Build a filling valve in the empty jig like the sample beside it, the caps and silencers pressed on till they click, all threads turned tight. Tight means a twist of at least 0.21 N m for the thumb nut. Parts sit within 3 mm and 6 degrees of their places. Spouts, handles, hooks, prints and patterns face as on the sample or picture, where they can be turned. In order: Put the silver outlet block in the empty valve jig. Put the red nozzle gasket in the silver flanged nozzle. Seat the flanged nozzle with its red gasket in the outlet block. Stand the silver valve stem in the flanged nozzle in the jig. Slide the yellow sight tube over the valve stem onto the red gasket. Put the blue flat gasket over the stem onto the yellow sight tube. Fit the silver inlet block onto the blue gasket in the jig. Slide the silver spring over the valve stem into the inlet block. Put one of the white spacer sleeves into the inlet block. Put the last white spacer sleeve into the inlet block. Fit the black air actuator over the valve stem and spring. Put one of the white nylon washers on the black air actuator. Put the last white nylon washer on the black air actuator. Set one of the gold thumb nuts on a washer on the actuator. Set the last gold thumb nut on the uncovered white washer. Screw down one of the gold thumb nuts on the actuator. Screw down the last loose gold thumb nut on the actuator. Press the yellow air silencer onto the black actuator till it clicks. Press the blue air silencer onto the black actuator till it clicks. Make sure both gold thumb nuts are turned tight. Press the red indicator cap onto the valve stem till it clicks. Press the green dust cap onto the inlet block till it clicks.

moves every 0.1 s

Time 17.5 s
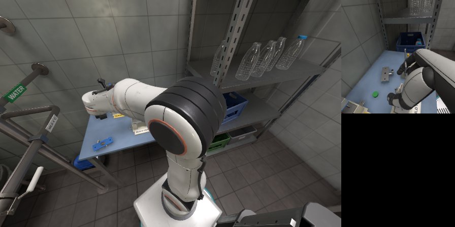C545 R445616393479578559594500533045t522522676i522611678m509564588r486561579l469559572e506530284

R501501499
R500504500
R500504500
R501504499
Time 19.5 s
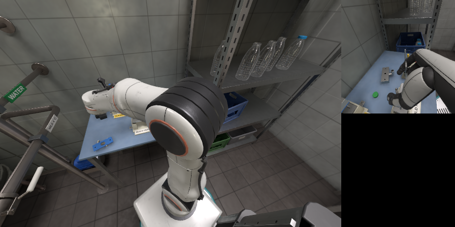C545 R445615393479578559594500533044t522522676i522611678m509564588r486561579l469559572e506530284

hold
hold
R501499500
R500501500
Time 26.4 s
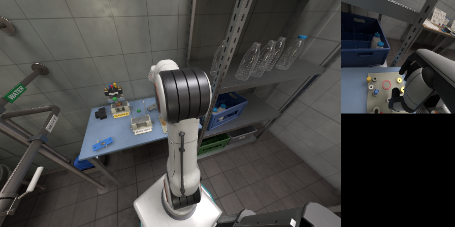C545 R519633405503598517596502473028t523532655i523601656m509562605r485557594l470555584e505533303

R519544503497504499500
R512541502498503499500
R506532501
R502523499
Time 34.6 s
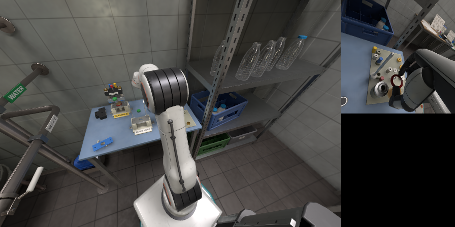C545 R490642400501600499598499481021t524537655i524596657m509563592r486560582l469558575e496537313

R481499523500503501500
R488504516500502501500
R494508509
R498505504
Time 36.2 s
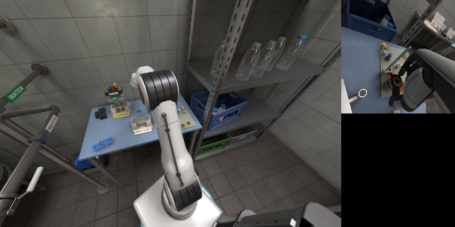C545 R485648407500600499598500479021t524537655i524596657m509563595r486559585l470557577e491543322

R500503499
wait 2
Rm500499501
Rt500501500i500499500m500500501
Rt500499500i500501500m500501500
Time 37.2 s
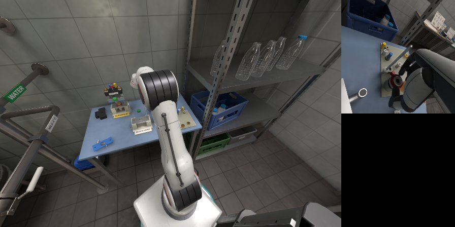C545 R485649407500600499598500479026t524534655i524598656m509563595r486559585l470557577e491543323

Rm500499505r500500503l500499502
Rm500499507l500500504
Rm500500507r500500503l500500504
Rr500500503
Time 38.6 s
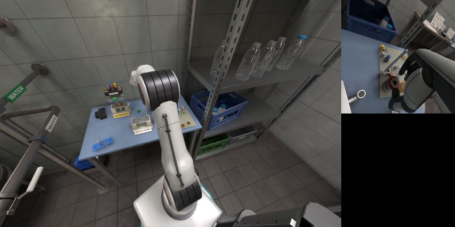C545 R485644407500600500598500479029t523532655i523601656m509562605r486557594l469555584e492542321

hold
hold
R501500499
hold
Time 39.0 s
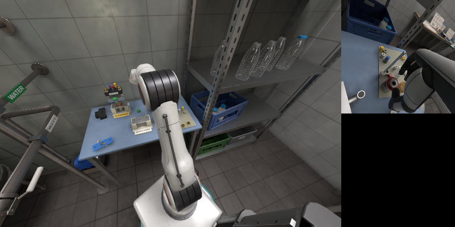C545 R485642407500600499598500479029t523532655i523601656m509562605r486557594l469555584e492542321

hold
R501499499
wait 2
R501500499i500501501
Rt501497505i499506508
Rt500484517i497522519
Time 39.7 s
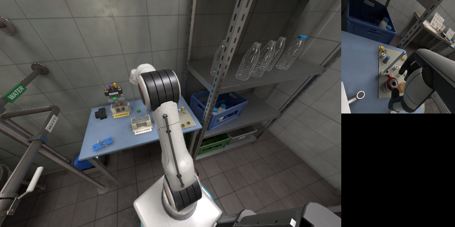C545 R485643407500600499598500479034t523529659i522606663m509562605r486557594l469555584e492542321

Rt503465520i498537518
Rt501461513i500536509
Rt498471502i501518501
Ri501508499
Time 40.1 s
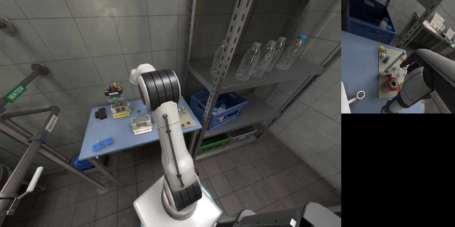C545 R485642407500600499598500479096t523487676i521646677m509562605r486557594l469555584e492542321

hold
Rt499499500
hold
hold
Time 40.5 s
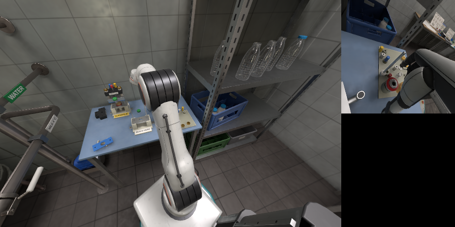C545 R485642407500600499598500479100t522484675i522648676m509562605r486557594l469555584e492542321

R501494499502501500500t500508502i500497501
R500489498504501499500t500512502i500492502
R500488498507500498500t500513501i500489502
R500491497509500498500t500511500i500489501
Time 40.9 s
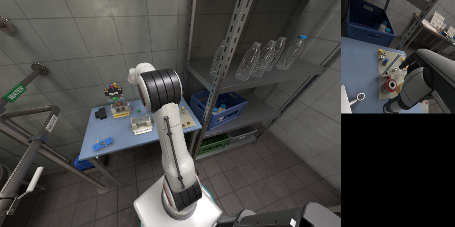C545 R486639407502600507598500478081t522498677i522638679m509562605r486557594l469555584e493540317

R500492497511500498500t500509499i500489499
R500493496513500497500t500510499i500490499
R500494496515500496500t500511500i500490500
R499496496515500496500t499512500i499488500
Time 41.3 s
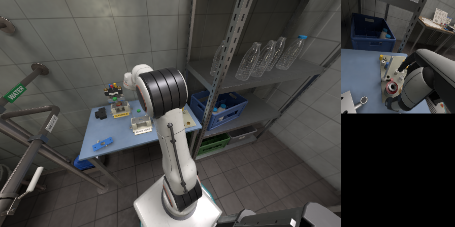C545 R486636407506596528598500478060t522511677i522624678m509562605r486557594l469555584e495536309

R500497496515500497500t500511500i500487500
R500498496516500497500t500501500i500498500
R500500496516500497500t500506500i500494500m500500498r500500498l501501498
R500501496515500497500t500502500i500497500m499500500r499500500l501500500
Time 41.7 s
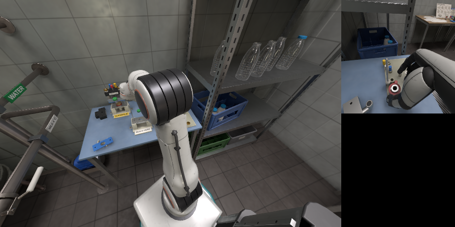C545 R485635406511586550598500479047t522520677i521614678m509562604r486557593l470556583e496534302

R500502497513500497500t500503500i500495500
R500504497511501497500t500509499i501490499m500500497r500501497l500500498
R500506498510501498500t499500500i500501500m500500501r500500501l500500501
R500507498508500498500t500498500i500503500
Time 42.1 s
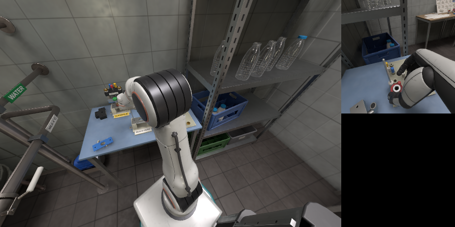C545 R486637406514576564598500478041t521524676i522609678m509562604r486557593l470555584e495534301

R500507498m500500502
R501507499501500500500
R501504500
hold
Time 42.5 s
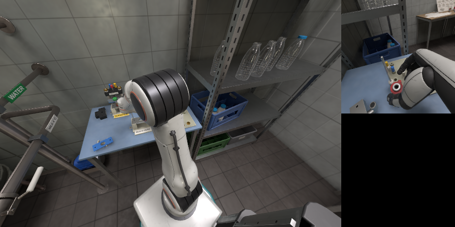C545 R486639406514574565598500478045t522521676i522612678m509562605r486557594l469555585e494534302

hold
R501509500t500505500i500498500
R500519501t500506500i500495500
R500521501
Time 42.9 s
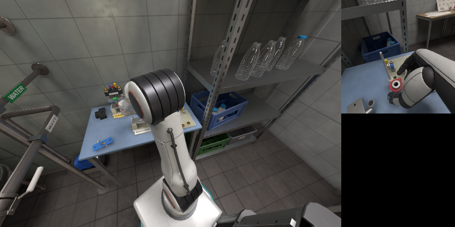C545 R485645407514574565598500478039t522526676i522608678m509562605r486557594l469555585e492535304

R500516499t500502500i500499500l501500499
R501508499t500506499i500495499m500500498r500500498l501500498
R501502499t500501500i500498500m501500500r500500499l501500500
Rt500506499i500493499m500500498r500500498l500500498
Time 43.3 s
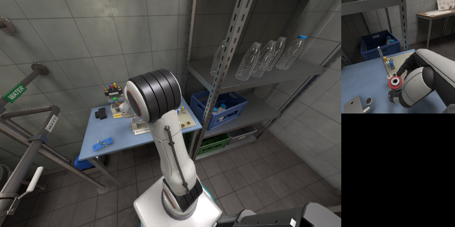C545 R486648406514574565598500478033t522529676i522605678m509562604r486557593l470555584e491536306

Rt500497501i500501501m500500501r500500501l500500501
Rt500501501i500500501
Rt500503501i500497501
Rt500505500
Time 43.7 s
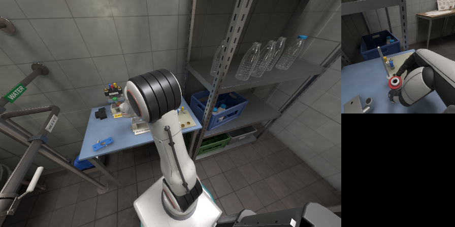C545 R486648406514575565598500478029t522532677i522602678m509562605r486557594l470555585e491536306

Rt500506500i500494500
Rt499500500i500494500
Ri499494500
Rt500498500i500493500
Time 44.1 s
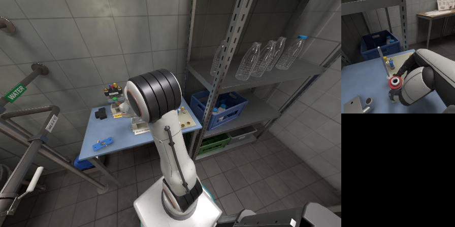C545 R486648406514575565598500478026t521532677i522596679m509562605r486557594l470555585e491536306

Ri500493500
Rt500505499i500495499
Rt501513498i501490497m500500497r500501497l501501497
Rt501519496i502484495m500500495r500500496l501501496
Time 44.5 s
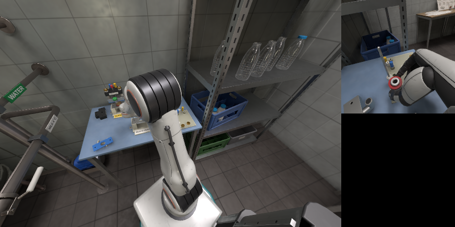C545 R486648406514575565598500478023t521533677i522593678m509562603r486557592l470556583e491536306

Rt502520496i503482495r500500496
Rt501520496i502481495m500500495r500500496l501501496
Rm500500496r500500496
Rm500500496r500501496l501501497
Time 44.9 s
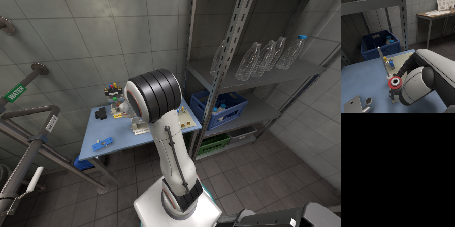C545 R486648406514575565598500478022t521534677i521593678m509562597r486557587l470557578e491536306

Rm500500496r500501496l500501497
Rm500500496r500501496l500501497
R500497500m500500496r500501496l500501497
R500487500m500501496r500501497l500501497
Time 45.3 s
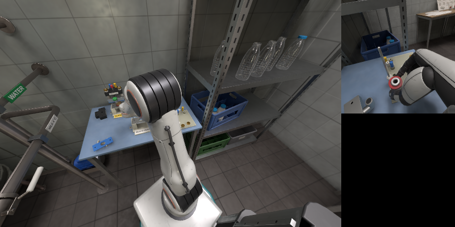C545 R485647406514575565598500478023t520534677i521593678m509562592r486559582l469559574e491536306

R500475500
R498466502500496500500m500502498r499502498
R494462504500491500500
R488463509500482500500
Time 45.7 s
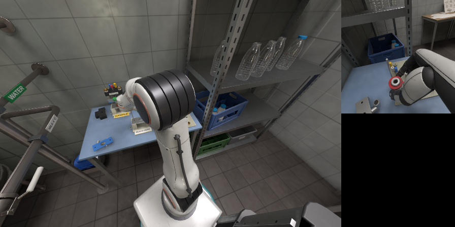C545 R483633408508575566599500489023t520534677i521593678m509564589r486560580l469559573e497533299

R483466513501474500500
R482469513501470500500
R482471511500469500500
R482472509501469500500
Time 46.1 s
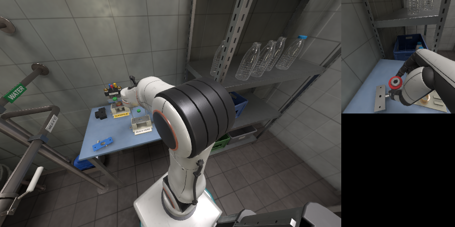C545 R473620414478575562594500533024t520534677i521593678m509564589r486560580l469559573e508530284

R483474507501469501500
R484475505500469501500
R485477503500470500500
R488481501501475500500
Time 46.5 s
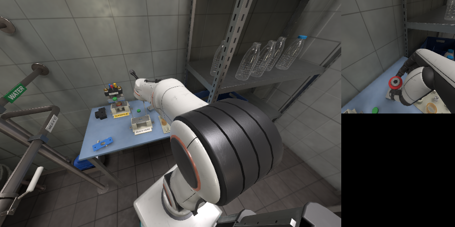C545 R464611415453575546570500571024t520534677i521593678m509564589r486560580l469559573e514531272

R492486500501481501500t504519496r500501499
R494489499500485501500
R495491499500487501500
R496492499501489501500
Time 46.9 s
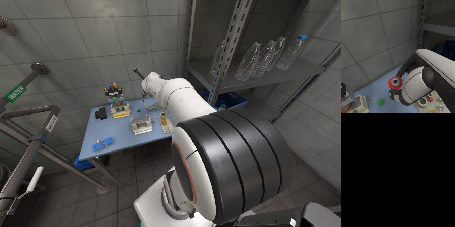C545 R461607415444575535553501585024t522534677i521593678m509564589r486561580l469559573e514531269

R496493499501491501500
R496494499500491500500
R497494499500491500500
R496495498500491501500t501520495
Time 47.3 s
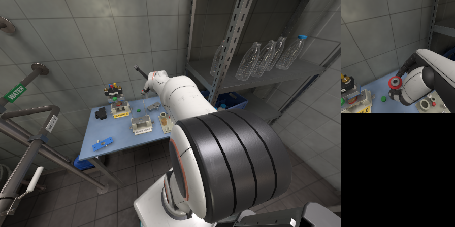C545 R459604414439575527541500591024t522534677i521593678m509564589r486561580l469559573e514531268

R496495497500490501500
R496494497500489500500
R495493497500487500500
R494494495500485500500
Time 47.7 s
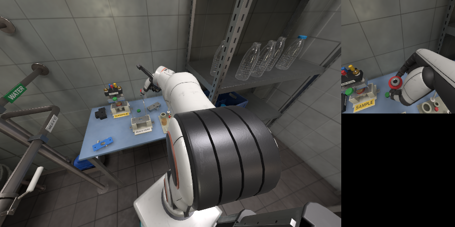C545 R457603412436575516524501597023t521534677i521593679m509564589r486561580l469559573e512531270

R493494494500483500500
R492493491500479501500
R491495489500475501500
R490498485500472501500
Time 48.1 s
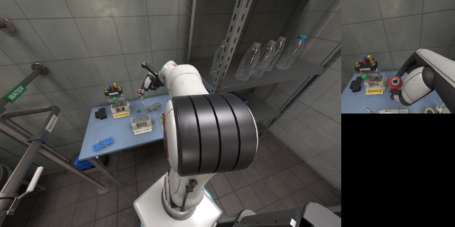C545 R453601407434575494491500600023t521534677i521593679m509564589r486561580l469559573e511530277

R489502482500470501500
R490510479500470501500
R491519478499471501500
R493531478498474500500
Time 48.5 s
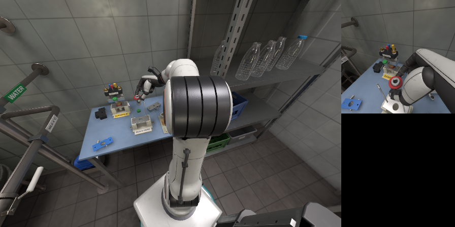C545 R448606397442575467450499587023t521534677i521593679m509564589r486561580l469559573e510531290

R494541481498479500500
R496546485499486501500
R498545490499491501500
R500535495
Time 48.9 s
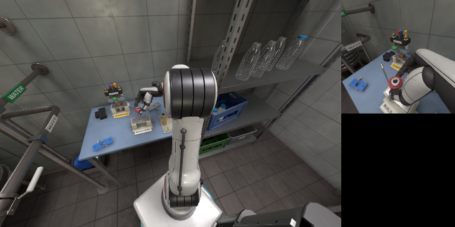C545 R447626391450574456434500575023t521534677i521593679m509564589r486561580l469559573e509533303

R500525498
R501511498
R501502498
hold
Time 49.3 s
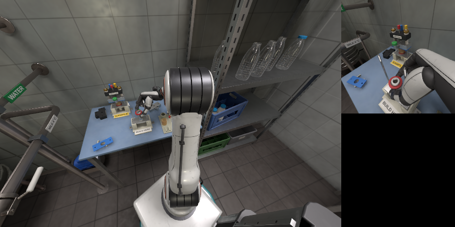C545 R447630390449574456434500575023t521534677i521593679m509564589r486561580l469559573e509534307

hold
hold
hold
R500499500
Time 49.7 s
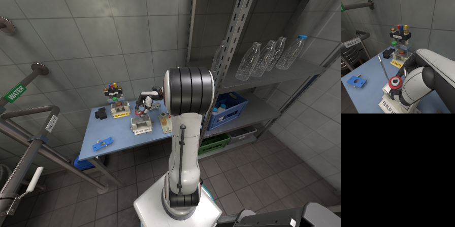C545 R447630390450574456434500575023t521534677i521593679m509564589r486561580l469559573e509534307

hold
hold
R500498499
hold
hold
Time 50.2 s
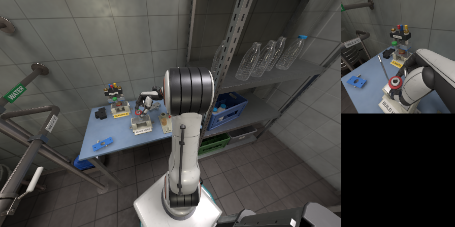C545 R447630390450574456434500575023t521534677i521593679m509564589r486561580l469559573e509534307

R501500500
R501502501t501519496
R501504501
R501504500
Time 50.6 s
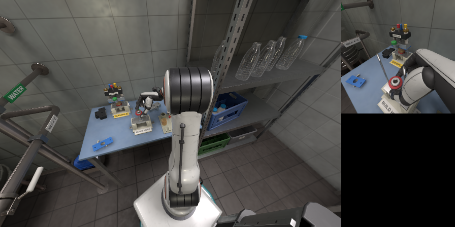C545 R447632391450574456434500575023t520534677i521593679m509564589r486561580l469559573e509534308

R501504499
R501504499
R500503499
R500504499
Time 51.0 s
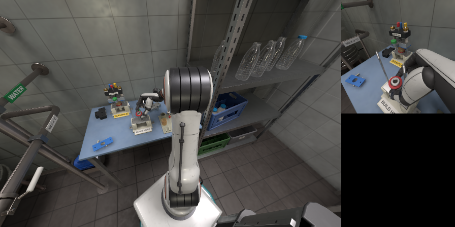C545 R447634391450574456434500575023t520534677i521593678m509564589r486561580l469559573e509535309

hold
hold
hold
R501505500
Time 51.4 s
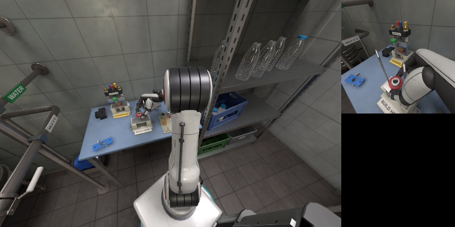C545 R447635391450574456434500575023t520534677i521593678m509564589r486561580l469559573e509535309

R501511500
R501514499
R500513499
R500511499
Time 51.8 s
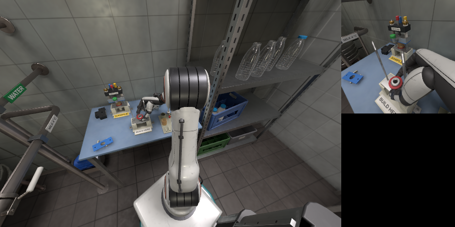C545 R447641390450574456434500575023t520534677i521593679m509564589r486561580l469559573e509536313

R500507499
R501502500
R501500500
hold
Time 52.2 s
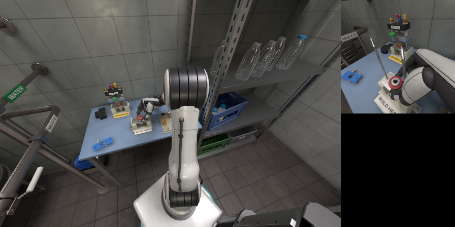C545 R447643391449574456434500575024t521534677i521593679m509564589r486561580l469559573e509537314

hold
R500500499t501514497i502485496
Rt500505499i501495499
Rt500499500i500501500
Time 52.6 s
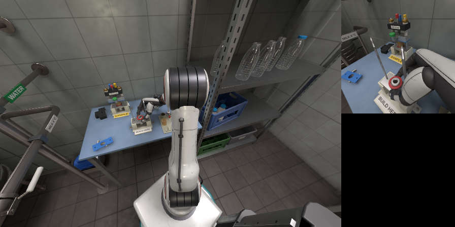C545 R447643391450574456434500575025t521533677i521594679m509564589r486561580l469559573e509537314

Rt500499500i500501500
Rt500498500i500502500
Rt500498500i500502500
Rt500495500i500507500m500499502r500499502l500499502
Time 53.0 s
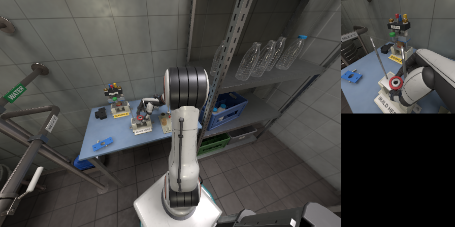C545 R447643391450574456434500575028t521531677i521596679m509564589r486561580l469559573e509537314

Rt500492500i500511500m500499508r500496505l500500504
Rt500494500i500507500m500499508r500497509l500499505
Rt500499500m499500509r500499506l502496505
Rt500504500i500499500m499499507r500500503l501497505
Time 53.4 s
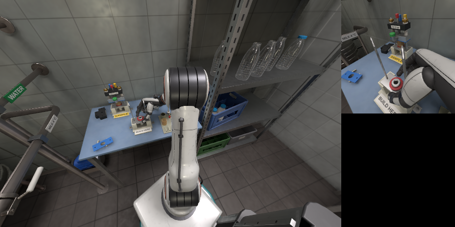C545 R447643391450574456434500575037t521526677i521605679m509563600r486558588l470556579e509537314

Rm500500503r500500503l501499505
Rm500500503l500501504
Rm500500503r500500503l501500503
Rr500500503
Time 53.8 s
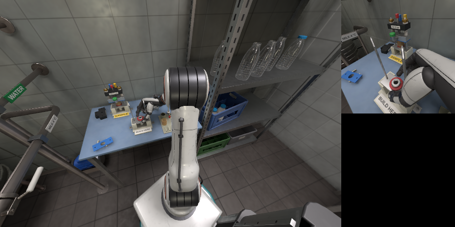C545 R447643391450574456434500575033t521529677i521605679m509562604r486557592l470556584e509537314

R500497499t500503500i500495500m500500502r500500503
R500488499t500506500i500492500m500500501
R501477499i500492500
R501465500t501505500i500494499
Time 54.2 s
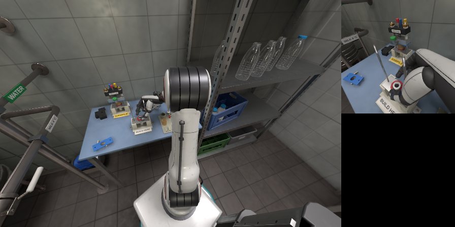C545 R447636391450574456434500575024t521534677i521597679m509562605r486557594l470555584e509535311

R502457500t501505500i500496499
R504451501500501500500t500503499i500494499r500500499
R507449502500502500500t500502500i500499500r499500500
R510449503500503499500t500504499i500497499r500500499
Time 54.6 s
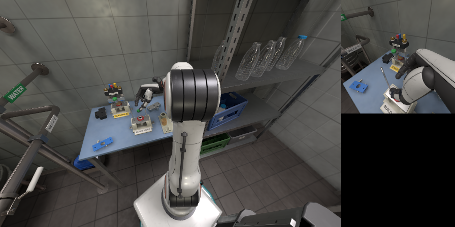C545 R449615392449575458437500577018t521538677i522593678m509562605r486557594l470555584e510532301

R514452505500505499500t500501500i500501500r500500501
R520456508500507500500
R526462511500509500500
R531471513500511499500i499501500
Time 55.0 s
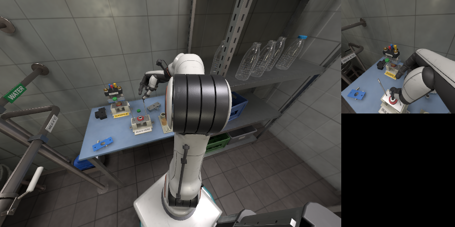C545 R459597397444575465447500585017t522540676i522593678m509562605r486557594l470555584e511531292

R535480514500513499500t500499500
R540491516500514499500
R543500518500516498500
R544509519501517498500
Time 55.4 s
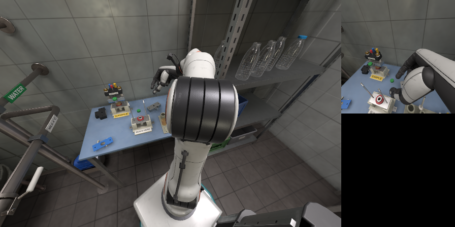C545 R477594405439577479468501595018t521539676i521594678m509562605r486557594l470555584e511530288

R543515518501517498500
R542522518501516498500
R539526517501515498500
R534528514501513498500
